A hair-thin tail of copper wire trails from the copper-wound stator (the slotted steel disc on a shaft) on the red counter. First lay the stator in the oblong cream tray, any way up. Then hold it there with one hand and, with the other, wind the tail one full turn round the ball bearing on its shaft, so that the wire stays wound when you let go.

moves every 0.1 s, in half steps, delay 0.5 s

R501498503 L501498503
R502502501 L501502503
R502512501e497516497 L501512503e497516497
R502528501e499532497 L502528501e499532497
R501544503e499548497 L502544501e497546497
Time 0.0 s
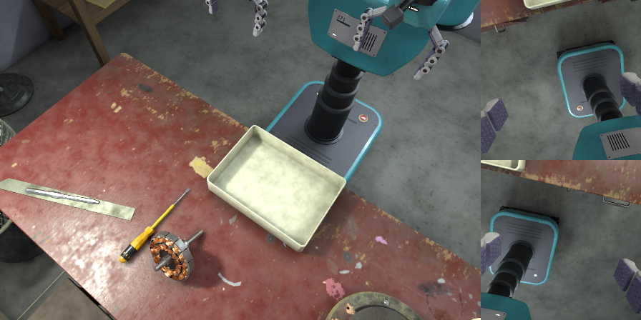C562 R496633411500600500420500560116e553521484 L572622369500600500420500560116e635519444

R501556503e496552494 L502556501e494552494
R501558503e494554494 L501558503e494552494
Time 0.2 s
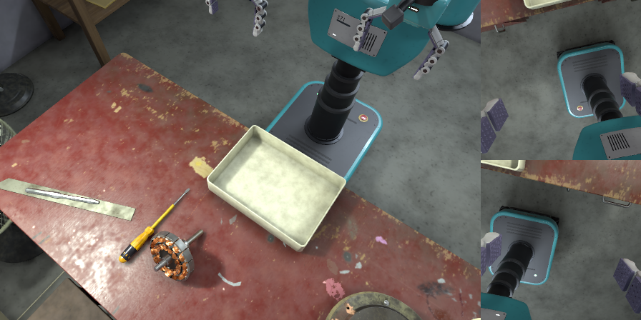C562 R496633411500600500420500560116e553521484 L572622369500600500420500560116e635519444

R502554501e496552494 L501554503e496552494
R502548501e499552497 L501548503e499550497
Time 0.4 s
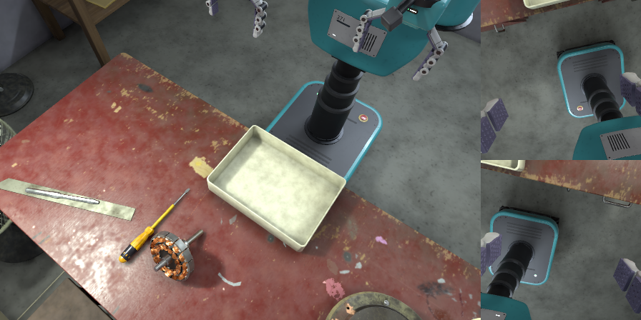C562 R496634411500600500420500560116e553522483 L572624369500600500420500560116e635520444

R501544503e499550497 L501544503e499550497
R501546503e499550497 L501546503e499550497
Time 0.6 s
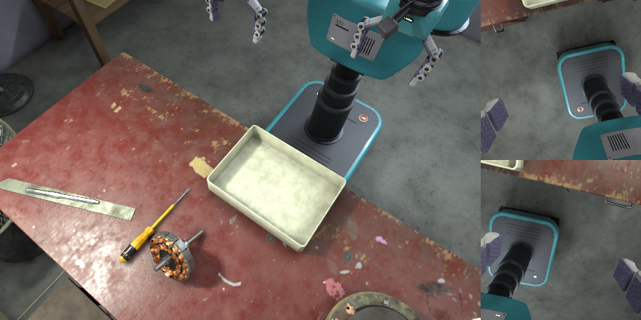C562 R496639411500600500420500560116e553526483 L572628369500600500420500560116e635523444

R501546503e499550497 L502546501e497550497
R502546501e499550497 L502548501e497550497
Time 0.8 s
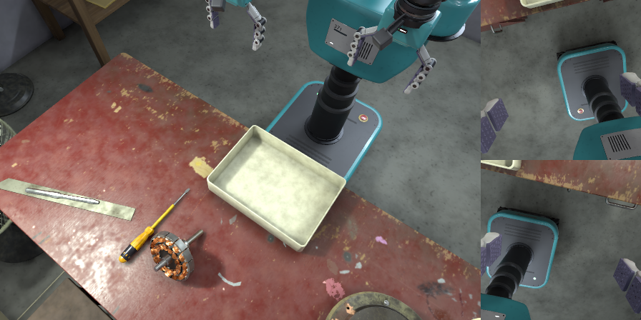C562 R496645411500600500420500560116e552530483 L572634369500600500420500560116e634528443

R502544501e499550497 L502544501e499550497
R502538501e502550501 L501540503e500550500
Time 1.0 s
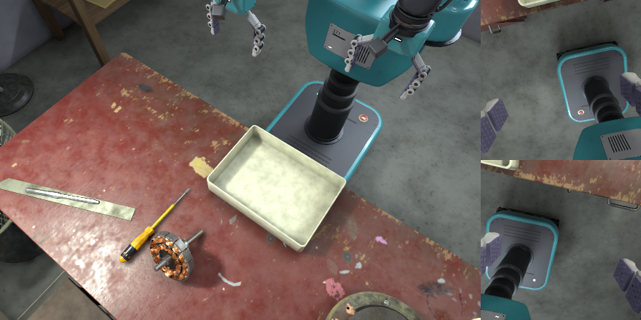C562 R496649411500600500420500560116e552535483 L572638369500600500420500560116e634533443

R501528503e503544503 L501528503e503544503
hold
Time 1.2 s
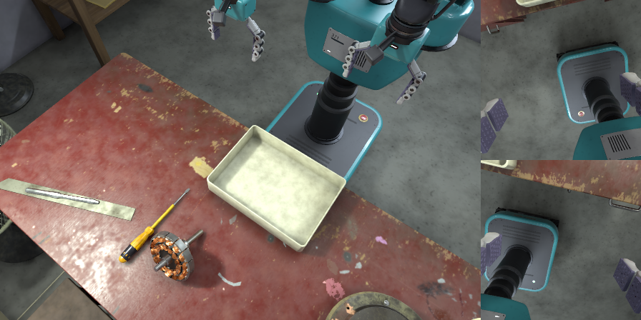C562 R496654411500600500420500560116e552539483 L572643369500600500420500560116e634537443

hold
hold
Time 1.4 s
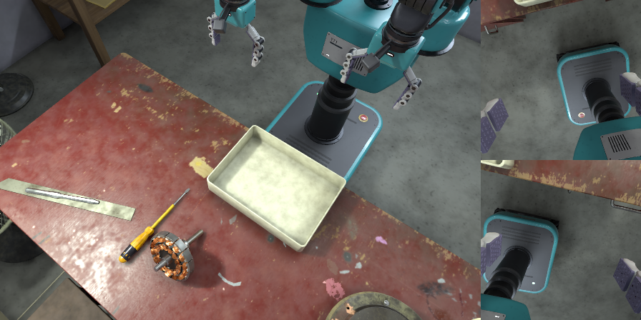C562 R496658411500600500420500560116e552544483 L572647369500600500420500560116e634541443

hold
hold
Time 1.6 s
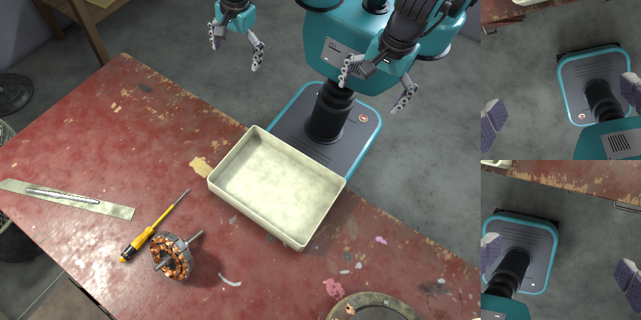C562 R496662411500600500420500560116e552548483 L572651369500600500420500560116e634546443

hold
R502500494500500500460 L485498489496508501460
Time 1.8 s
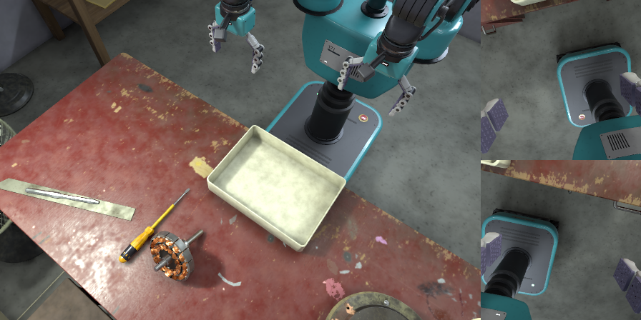C562 R496663411500600500420500560116e553551484 L572652369500600500420500560116e635549444

R502502488500500500460 L465498473491516501460
R500504481500500500460 L441498457487526502460
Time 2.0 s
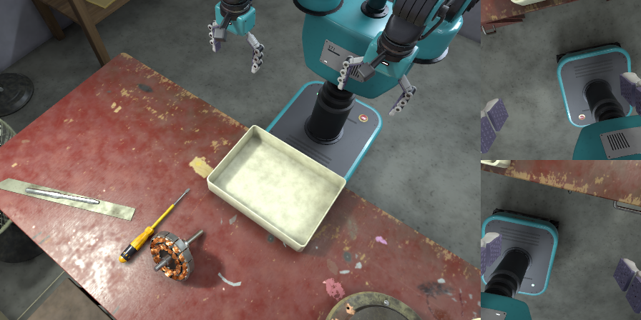C562 R496663411500600500420500560116e553551484 L572652369500600500420500560116e635549444

R499506477500500500460 L426498443484534503460
R501506473500500500460 L417496438482538504476
R504506470500500500475 L412496434480540504500
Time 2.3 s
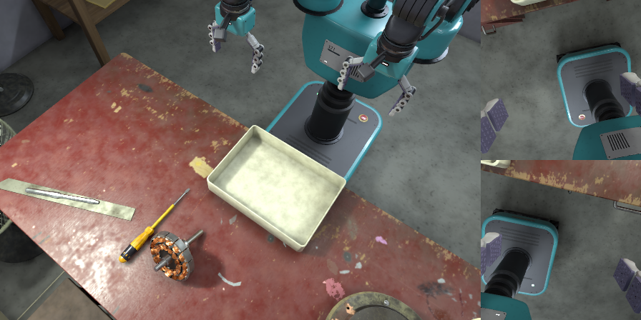C562 R496663411500600500420500560116e553551484 L572652369500600500420500560116e635549444

R504508463 L411496434478540503500
R503510459 L411496434477542505500
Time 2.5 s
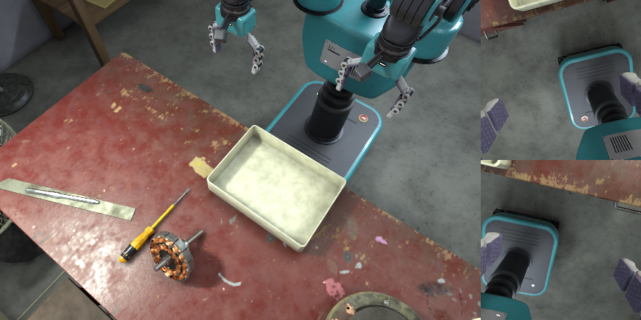C562 R496663410500600500420500560103e552552482 L569652366500600497423502564105e632549441

R502512456 L411496434479542506500
R504512457 L411496434479542506500
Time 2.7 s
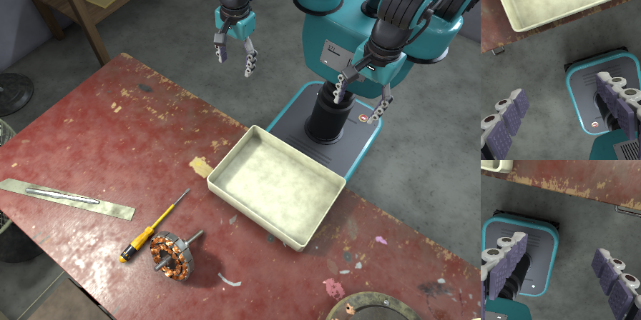C562 R496664408500600500420500560075e551552481 L564652363499600494429504570075e630550439

R505510455 L411496432480540504500
R503510454 L411496432477540505500
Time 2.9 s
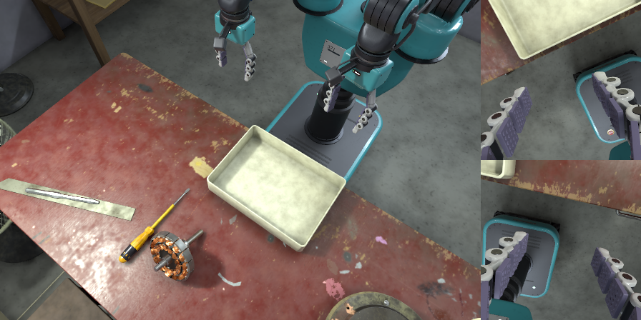C562 R496665405500600500420500560065e550553479 L556652357497599488437507578070e626550435

R503510454 L411496434477540505500
R503512454 L411496434477542505500
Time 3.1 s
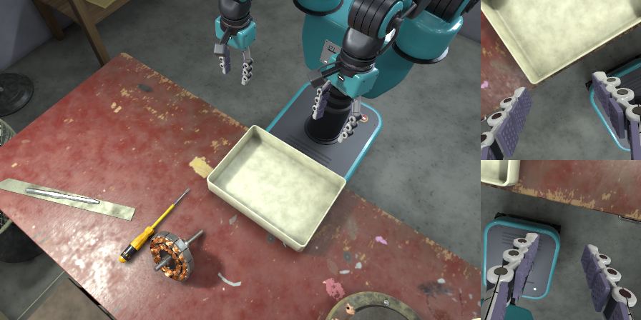C562 R496666402500600501420500560050e549553476 L548652351494598483448512584070e621552431

R503512454 L411496434480542504500
R503512454 L411496434480542504500
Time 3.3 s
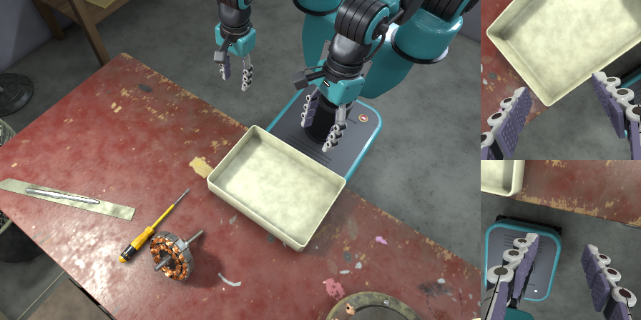C562 R496667398500600501420500560050e548555473 L540652345490597478459516590070e617553427

R503512454 L411496434479540506500
R505510455 L411494434477540505500
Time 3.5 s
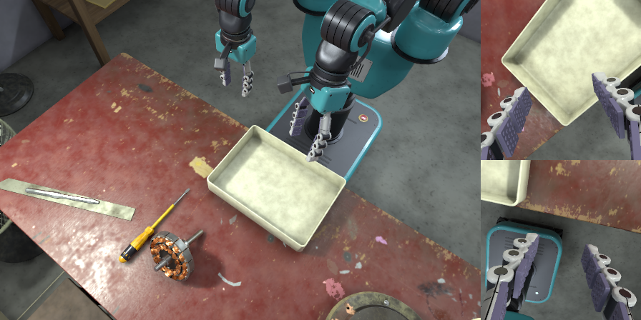C562 R496668393500600501420500560050e546557469 L529652337486595472473523593070e611556422

R505510455 L411494434477540505500
R503510454 L411496434479542506500
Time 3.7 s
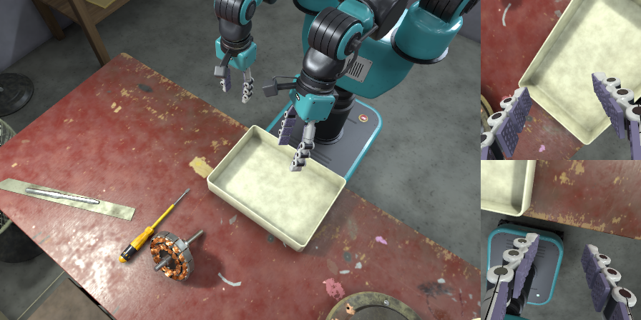C562 R496669390500600501420500560050e545557467 L523652333482593469481528594070e609558420

R502512456 L411500434479542506500
R502510456 L412506434479542506500
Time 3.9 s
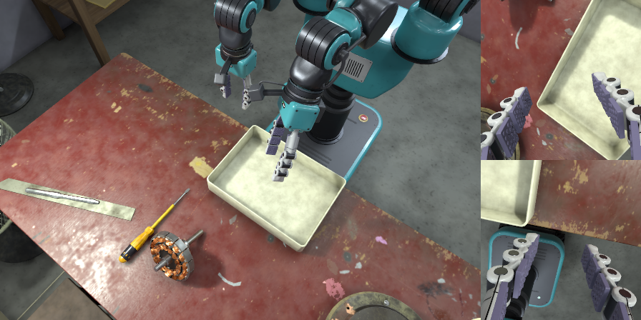C562 R496671385500600501420500560050e544559464 L515652327477591467493533594070e604561416

R503510461 L417520438477540505500
R504508463497500501500 L422536444479540506500
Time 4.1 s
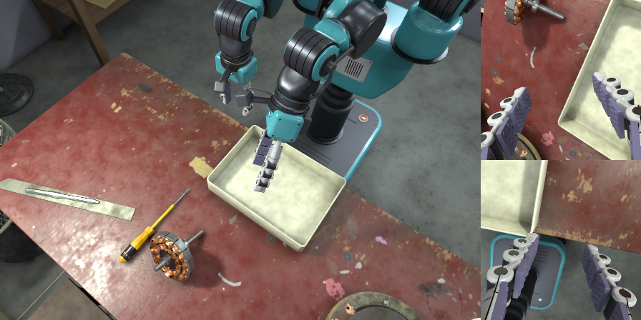C562 R497672381500600501420500560050e543561461 L507652321472589464504539592070e600564413

R504506470 L435554455481536506500
R503504473 L449566464484532505500
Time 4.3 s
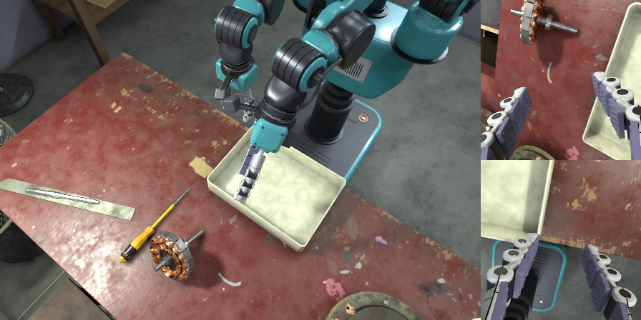C562 R497673377500600501420500560050e542563458 L499652315466586462515544588070e596568409

R503504478 L465564473486524504500
R502504482 L475552481490518503500
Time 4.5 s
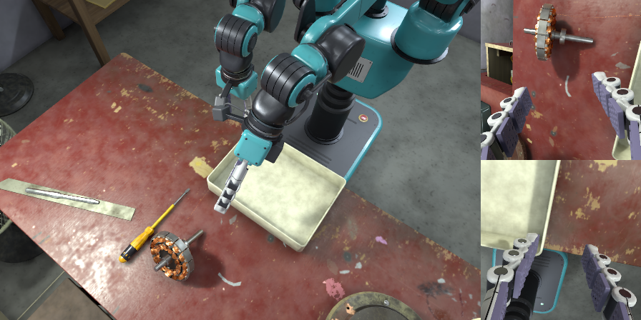C562 R497675373500600501420500560050e541565455 L491652309461584462526550583070e592574404

L486528491493510502500
R501498496
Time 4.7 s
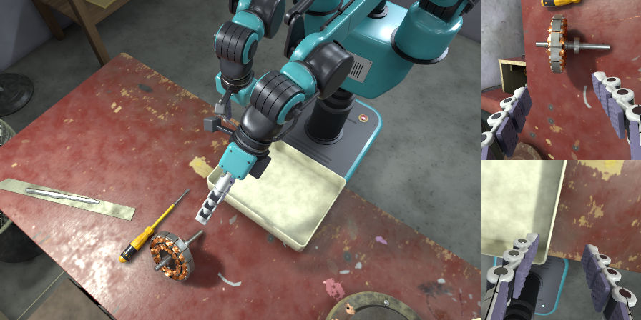C562 R497676370500600500420500560050e541566453 L483655304455581462535555576070e588580400

hold
L501496503
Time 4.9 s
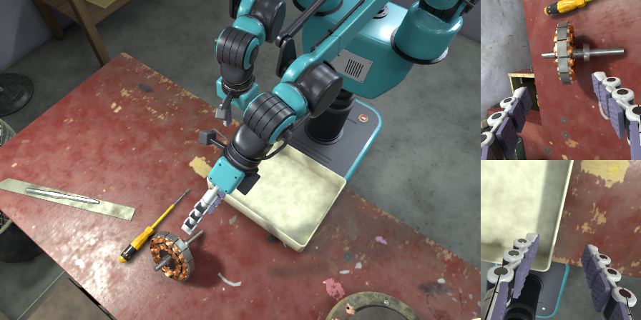C562 R497676366500600500420500560050e540568450 L477663300449578463543560567070e584589395

hold
hold
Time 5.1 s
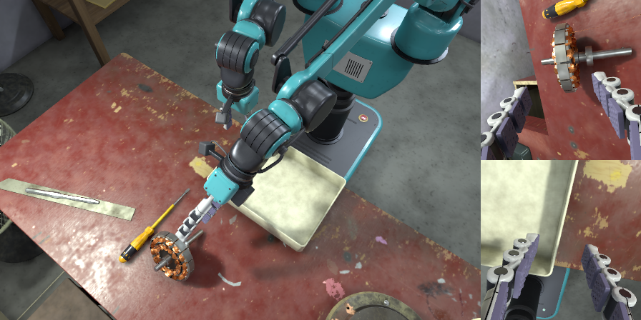C562 R497677365500600500420500560050e540568450 L475667298447577464546562564070e583591394

hold
R501496503 L504494501
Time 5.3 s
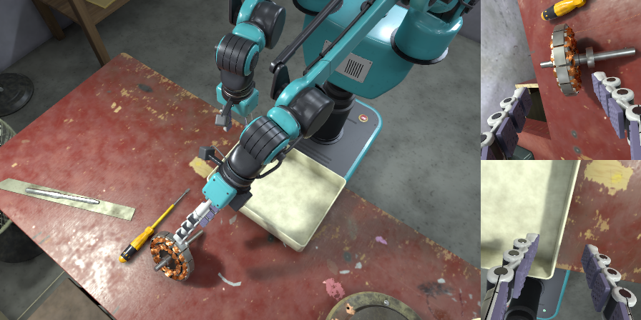C562 R497677364500600500420500560050e540569449 L475669298446576464547563562070e583592393

R501494503 L503492503
R501494503
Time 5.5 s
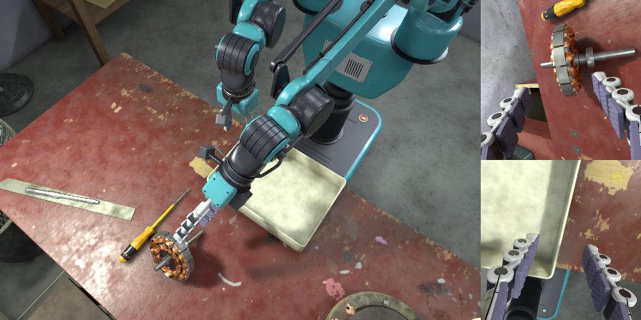C562 R497677364500600500420500560050e540569449 L475669298446576463547563562070e582592393

hold
hold
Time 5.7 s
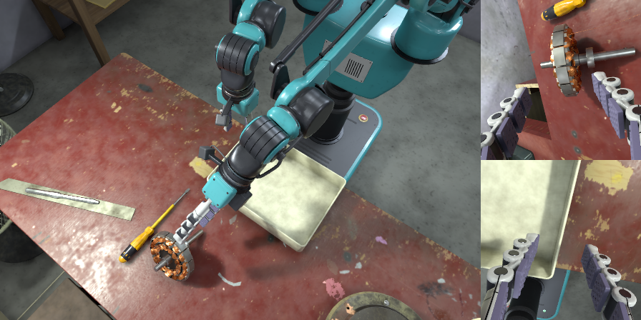C562 R497677364500600500420500560050e540569449 L474669298446576463547563562070e582592393

R501506503500500500486 L495506496503502499494
R501516503 L488518492503502497500
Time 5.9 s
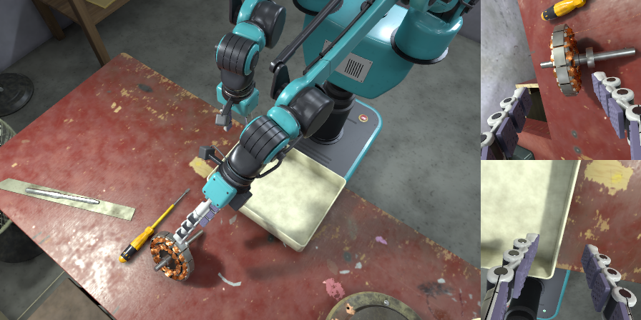C562 R497677364500600500420500560050e540569449 L475669298446576463547563562070e583592393

R501530503 L480532485506502496500
R501538503 L472542482506500496500
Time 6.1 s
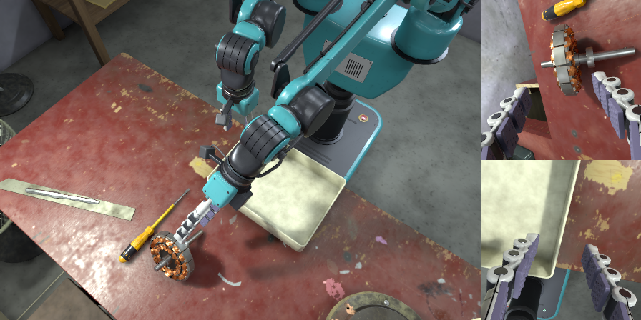C562 R497677364500600500420500560050e540569450 L475668298446576463546563562070e583591393

R501544503 L470544482503500497496
R501548504 L472544484
R501548504 L475538485501500498500
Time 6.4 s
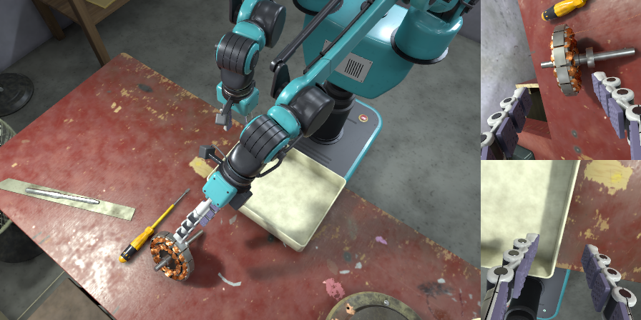C562 R497677364500600500420500560050e540569449 L474668298446576464547563562070e582592393

R501546504 L481532487
R501538503 L486524491500500500500
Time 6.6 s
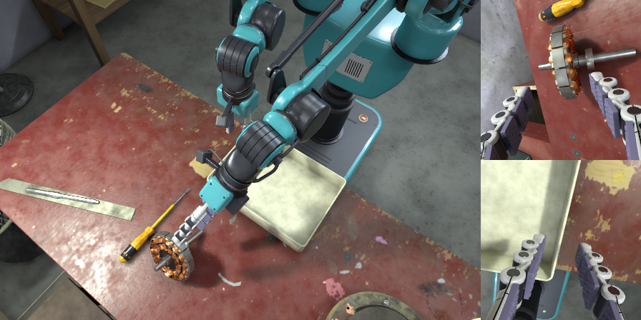C562 R497680365500600500420500560036e540570448 L473671297447578465548561563064e581596391

R501528503 L489516494
R501514503 L494506498
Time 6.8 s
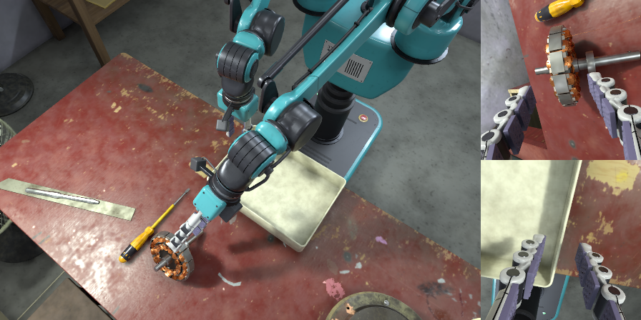C562 R497684365500600500420500560036e539571447 L470676295448579467549559564060e578603389

hold
hold
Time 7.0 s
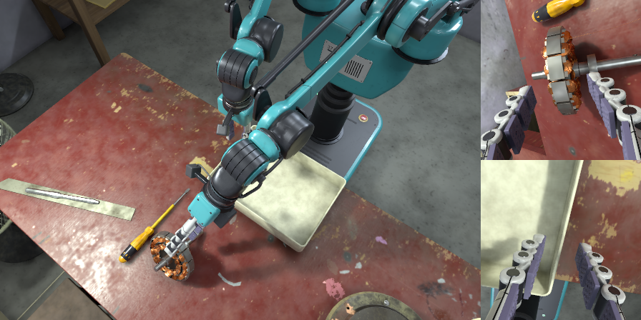C562 R497689365500600500420500560036e538573445 L467680293449579467549559564060e576610388

R502498501500500500464 L502496501500500500460
L502496501500500500460
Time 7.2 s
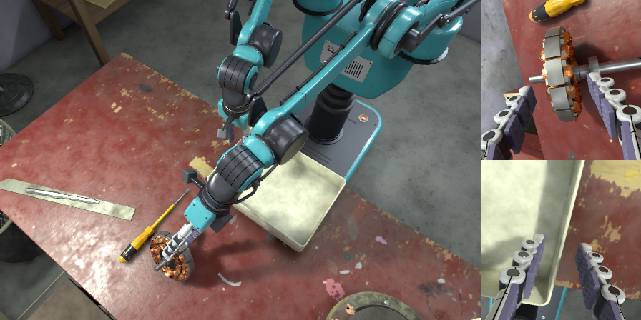C562 R497693365500600500420500560036e537575444 L466682292449580467550558564060e575616387

L502498501500500500460
L503496503500500500460
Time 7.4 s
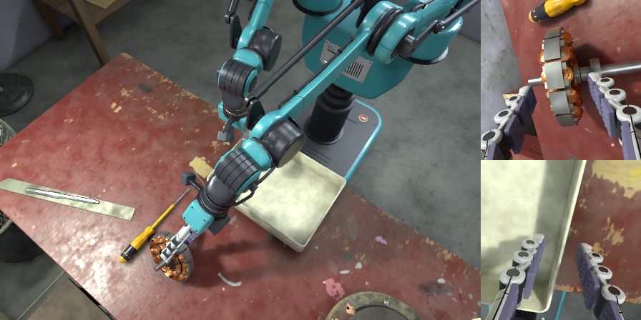C562 R497695365500600500420500560036e537575443 L465684292449579467549558564060e574618386

L501496503499500502490
L503496503499500502490
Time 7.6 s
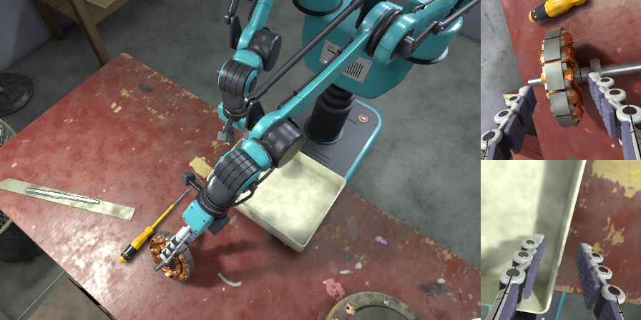C562 R497695365500600500420500560036e537576443 L465684292449579467549558564060e574618386

L501496503499500502490
hold
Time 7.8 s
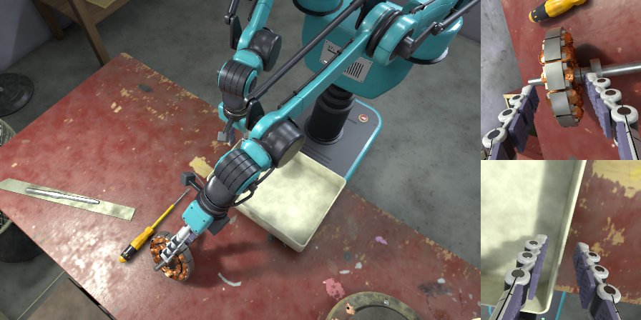C562 R497695365500600500420500560021e537576443 L465684292449579467549558564044e574619386

hold
hold
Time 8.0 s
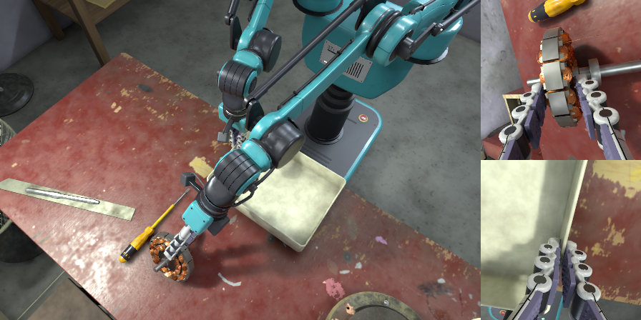C562 R497695365500600500420500560003e537576443 L465684291449580468550558565033e574619386

hold
hold
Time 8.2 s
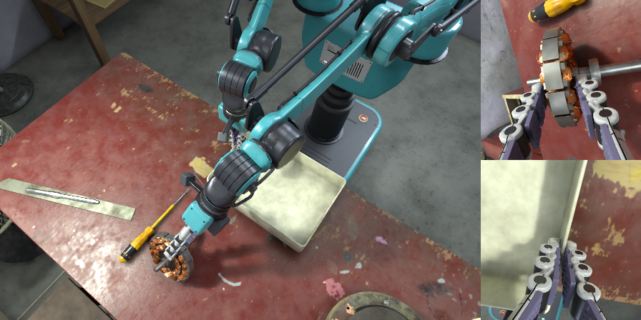C562 R497695365500600500420500560003e537576443 L465684291449580468550558565033e574619386

R502490501501500503500
R502484501503500503500 L503494503
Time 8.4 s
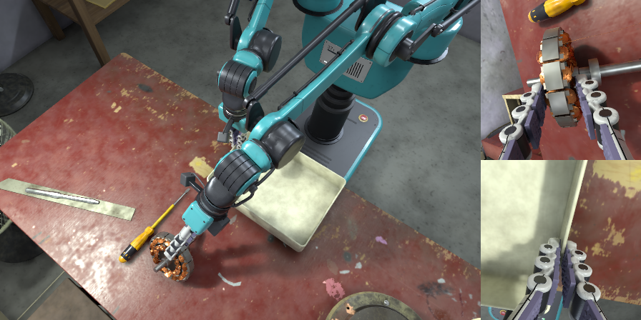C562 R497695365500600500420500560003e537576443 L465684291449580468550558565033e574620386

R508480501503500505500 L503480503
R515482501503500505500 L504462506
R518488502 L508436509
R520494503500500500500 L511414512
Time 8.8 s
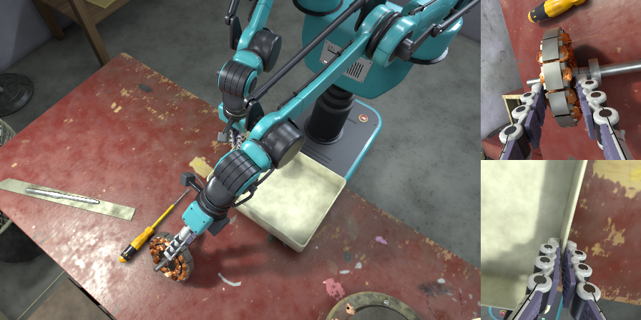C562 R497695365500600500420500560003e537576443 L465684291449580468550558565032e574620386

R518502504499500497500 L514402515499498502500
R511506504497500497500 L518394517503496503500
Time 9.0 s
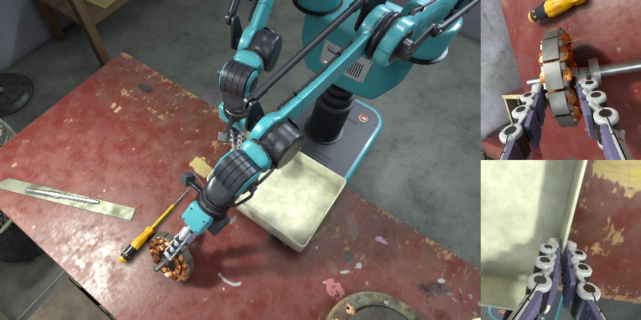C562 R497694365499600500420499560003e537575443 L465684291449580468550558565032e574620386

R506508502497498495500 L527402520511488506500
R503506503497498497524 L537414523523480508500
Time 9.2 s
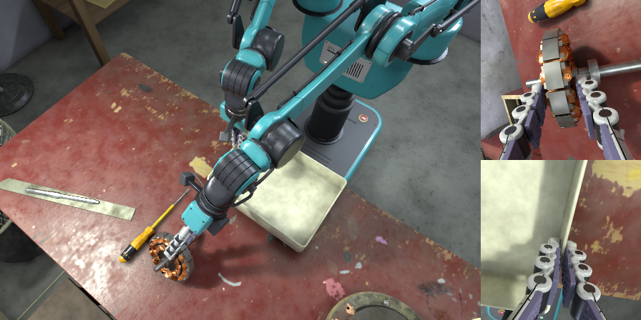C562 R498693365498600501420497560003e538575443 L465683292450580468550557565032e574619386

R501502503499500497500 L543432527528472510500
R501496503498500499530 L545444528533470509500
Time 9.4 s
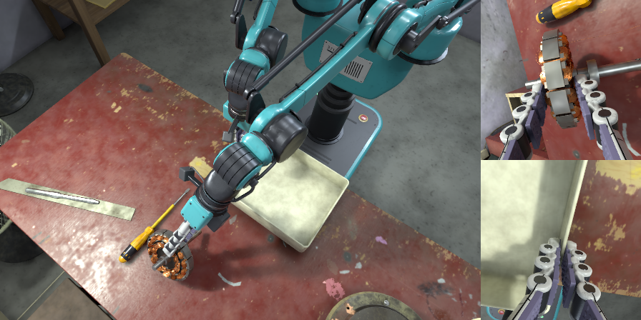C562 R500693365497600502420497560003e539574443 L465677292449580468550557565032e575613387

R501476503500500500500 L547454529533470509500
R501454504500500500530 L549460531535470510500
